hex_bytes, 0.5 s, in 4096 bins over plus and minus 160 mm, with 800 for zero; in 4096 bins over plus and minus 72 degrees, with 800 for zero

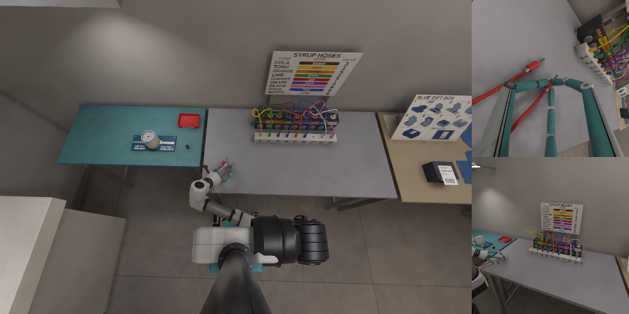R -43 1136 392, 49 61 62, 87 -40 -29, 9, tips 0 -9 199, 6 4 199, -12 10 199. Base. Head 0 68. Camera 1169, 0 93 37, 100 0 0

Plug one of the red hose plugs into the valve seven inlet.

AAF9C579393D8BC51BFFF8007F38008008008007F280C800800800800800800
